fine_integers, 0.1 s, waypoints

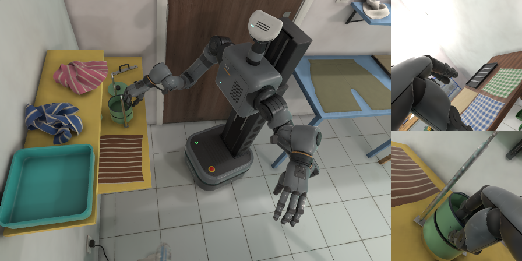R 585 -148 87, 28 -2 -96, 96 0 28, 0, tips 17 41 122, 25 58 124, 6 53 124, -13 57 121. L 357 578 344, 36 35 -86, -61 -61 -50, 96, tips 17 13 122, 29 -106 123, 6 -107 125, -18 -107 121. Base. Camera 768 619 1026, -36 -45 -82, -88 45 14
58546,-14759,8721,20619,20617,2662,0,1740,4098,12249,2454,5839,12391,560,5331,12411,-1345,5678,12072,35744,57843,34410,-24414,10143,-2775,9600,1689,1272,12193,2907,-10604,12347,560,-10696,12458,-1799,-10700,12100,0,0,0

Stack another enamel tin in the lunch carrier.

58464,-14708,8150,20597,20600,2687,5,1938,6304,11245,2357,4481,11819,560,4466,11947,-1350,5242,11895,35634,57866,34447,-24460,10031,-2754,9600,1689,1272,12193,2906,-10604,12347,560,-10696,12458,-1799,-10700,12100,-43,0,0
